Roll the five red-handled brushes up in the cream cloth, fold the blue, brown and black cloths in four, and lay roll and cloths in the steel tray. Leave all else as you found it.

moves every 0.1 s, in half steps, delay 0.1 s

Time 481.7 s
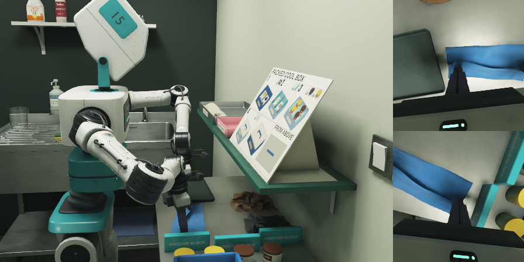C514 R493665541514599504526500404001e470586466 L492659597505600500513500401002e483560664

L500498502
hold
L500500500
hold
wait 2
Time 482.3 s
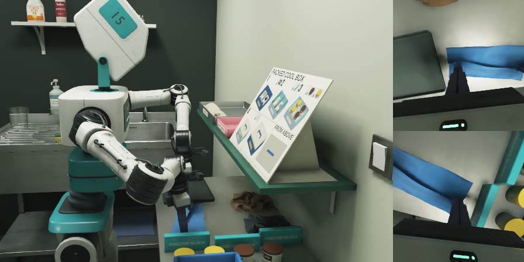C514 R493665541514599504526500404001e470586466 L493658597505600500513500401002e483560664

R507492503 L511486502501500496500e499482496
R513482505500500498500 L524472505501500494500
R520474506501500496500 L530462508501500494500
R522472508 L535458509501500494500
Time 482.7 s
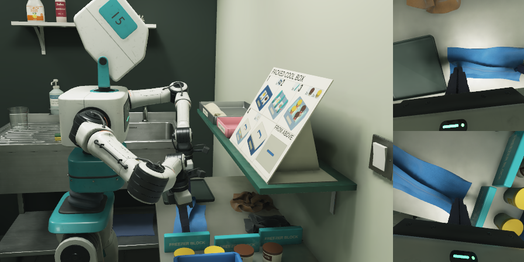C514 R495663542514599504526500404001e471585466 L496655597508600501513500401002e482557665

R524472507502500498500 L537458509502500491500
R526474509 L538462506502500491500
R528476508501500496500 L538468506502500489500
R528478508501500494500 L540472508501500487500
